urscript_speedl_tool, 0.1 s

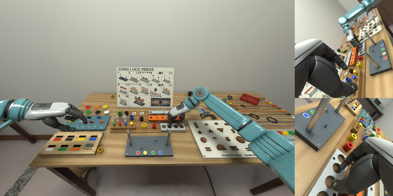R 155 454 381, -2 100 0, -100 -2 1, 16, tips 15 23 124, 16 65 125, 6 43 75. L -256 296 240, 34 93 16, -84 37 -38, 20, tips 16 -21 124, 16 -69 125, 7 -43 73. Base. Head 0 35. Camera 500, 0 58 81, 100 0 0

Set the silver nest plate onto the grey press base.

speedl(in_tool([-0.009, 0.007, 0.007, 0.02, -0.02, -0.03]), a=5) # right
rq_move(226) # right
set_thumb([-0.005, -0.037, 0.014]) # right
set_index([-0.015, 0.069, 0.023]) # right
set_middle([0.000, 0.010, 0.010]) # right
speedl(in_tool([0.000, 0.000, 0.000, 0.00, 0.00, 0.00]), a=5) # left
rq_move(191) # left
set_thumb([-0.009, 0.034, 0.000]) # left
set_index([-0.006, -0.038, 0.006]) # left
set_middle([0.003, 0.001, 0.018]) # left
set_base([0.000, 0.000, 0.00])
set_head([0.00, 0.00])
